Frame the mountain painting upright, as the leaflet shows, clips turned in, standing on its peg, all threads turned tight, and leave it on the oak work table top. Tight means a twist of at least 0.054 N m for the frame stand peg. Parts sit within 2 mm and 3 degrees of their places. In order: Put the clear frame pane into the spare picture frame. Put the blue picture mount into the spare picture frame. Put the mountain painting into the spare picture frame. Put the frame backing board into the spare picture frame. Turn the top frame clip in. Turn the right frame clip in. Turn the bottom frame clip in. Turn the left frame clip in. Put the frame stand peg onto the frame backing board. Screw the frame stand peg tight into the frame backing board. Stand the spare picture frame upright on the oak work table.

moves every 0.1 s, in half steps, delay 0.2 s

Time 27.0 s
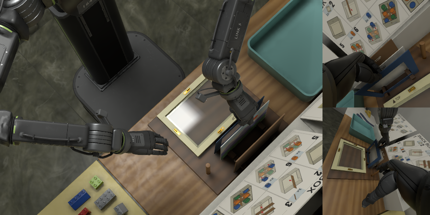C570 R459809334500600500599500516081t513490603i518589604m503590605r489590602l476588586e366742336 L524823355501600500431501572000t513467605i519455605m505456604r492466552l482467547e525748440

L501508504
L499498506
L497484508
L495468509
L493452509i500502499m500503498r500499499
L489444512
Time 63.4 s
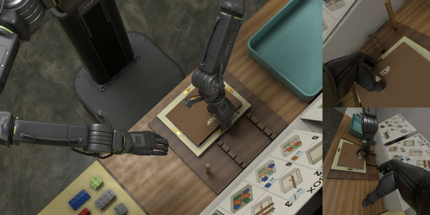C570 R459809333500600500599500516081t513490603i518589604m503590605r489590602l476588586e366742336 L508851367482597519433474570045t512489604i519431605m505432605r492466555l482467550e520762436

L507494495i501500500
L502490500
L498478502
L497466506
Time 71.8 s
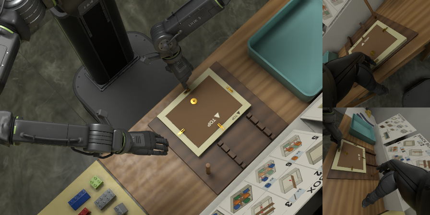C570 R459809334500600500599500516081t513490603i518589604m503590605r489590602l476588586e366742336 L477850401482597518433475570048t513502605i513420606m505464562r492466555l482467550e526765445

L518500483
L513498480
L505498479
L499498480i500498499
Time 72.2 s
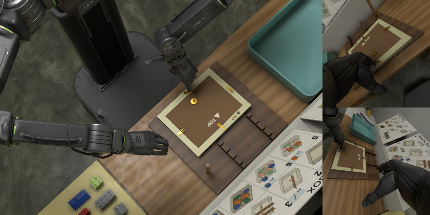C570 R459809334500600500599500516081t513490603i518589604m503590605r489590602l476588586e366742336 L480851399482597519433474570047t513502605i513421606m505464562r492466555l482467550e526765446

L496500484
L494498489
R501500506506504499500 L497488494
R501504510514508496500 L504476501e504480499
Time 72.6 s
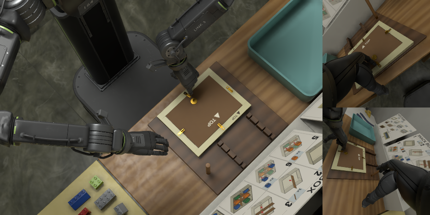C570 R459809333500600500599500516081t513490603i518589604m503590605r489590602l476588586e366742336 L481851395482597519433474570048t513502605i512420605m505464562r492466555l482467550e525765444

R502508516525512492500 L521468507
R503512520535516489500 L546468514
R503516522540518486500 L577478518i500501501
R505516522542520486500 L606488522
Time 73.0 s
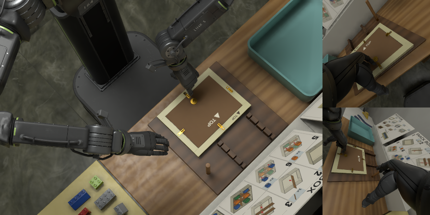C570 R459809335502600507599497512081t513490603i518589604m503590605r489590602l476588586e365743337 L482848395482597519433474570048t513502605i513419605m505464562r492466555l482467550e526763444

R505518522544522486500 L623496525
R503518524544522486500 L627500525
R503518524544522486500 L614504522
R503518524544520486500 L598508519
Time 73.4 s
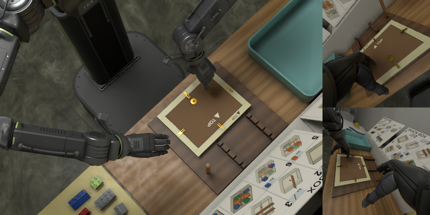C570 R460812339511595530599488499081t513490603i518589604m503590605r489590602l476588586e363749337 L497845398482597519433474570048t513502605i513419606m505464562r492466555l482467550e532758455

R503518522544520486500 L568520513
R503520522544522486500 L539532505
R503520524544522486500e484562516 L513528492
R501520524544522486500e483568521 L500518484
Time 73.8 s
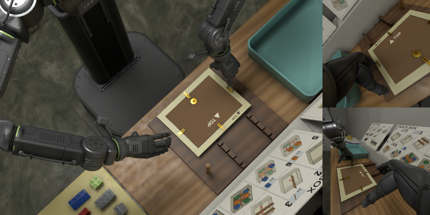C570 R461815343523583551597483484081t513490603i518589604m503590605r489590602l476588586e361756338 L514847401482597519433474570048t513502605i513420606m505464562r492466555l482467550e535756465

R501520524544520486500e481572525 L489506479
R502520526544520486500e484574529 L483502480
R504520526544522486500e484576532 L480500487
R504522526542522486500e485578538 L477500491
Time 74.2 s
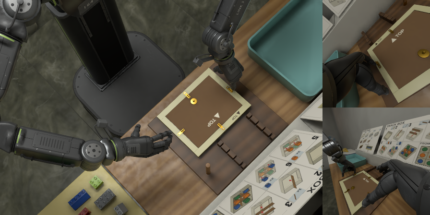C570 R462818347536565566593481467081t513490603i518589604m503590605r489590602l476588586e358766341 L515851399482597519433474570048t513502605i512420606m505464562r492466555l482467550e534758463

R502522526542522486500e486578542 L477498497
R502522528544522486500e487580548 L478498501i501500499
R502522530544522486500e490584556 L480498505
R504522530544520486500e490584562 L483498506
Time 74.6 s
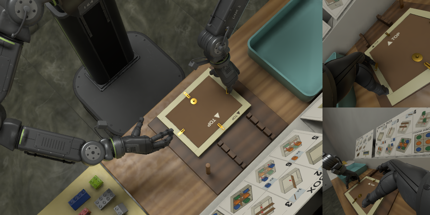C570 R464821351549544575586484452081t513490603i518589604m503590605r489590602l476588586e355779347 L512851396482597519433474570048t513502605i512419606m505464562r492466555l482467550e534759460

R504522528544520486500e493582568 L491490505
R504520528542520486500e496578571 L496482503
R501518524535518489500e497564563 L500474500
R501514520527514490500e499548553 L502472500
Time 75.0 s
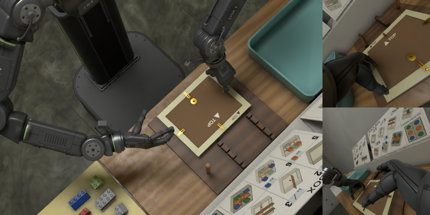C570 R465824356561520577579492439081t513490603i518589604m503590605r489590602l476588586e353792357 L509851397482597519433474570048t513502605i513418605m505464562r492466555l482467550e533759460

R500508514519510493500e501534538 L502478500
R501504508e504522526 L504486501
R501502506 L502492502
R501500504502502500500
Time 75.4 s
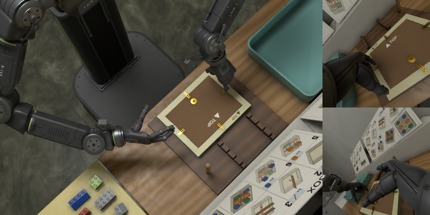C570 R465826359568503573573499432081t513490603i518589604m503590605r489590602l476588586e353801366 L509846396482597518433474570048t513502605i513419605m505464562r492466555l482467550e534757460

hold
hold
hold
hold
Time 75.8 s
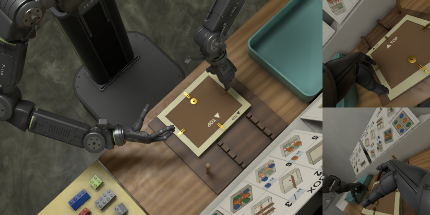C570 R465826359569500572572500431081t513490603i518589604m503590605r489590602l476588586e353803368 L510846396482597519433474570048t513502605i513419605m505464562r492466555l482467550e534756461

L496492484498502498500t500498500i500506501
L491484463496506499500t500493500i500511501
L487472433494512497500t500489500i500514501e483488450
L481462408489516495500t500490500i500512500e477480437
L479454392487520492500t500490500i500510500
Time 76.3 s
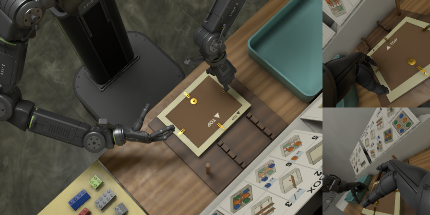C570 R465826359569500572572500431081t513490603i518589604m503590605r489590602l476588586e353803368 L509845394483597518434475571043t513500605i513424605m505464562r492466555l482467550e534756459

L476450384487522492500t500491500i500505500
L478450384487522492500t500492500i500505500
L477452382487522492500t500501499i500503499
L479458382485522494500t500497499i500509498m500500499r500500499l501500499
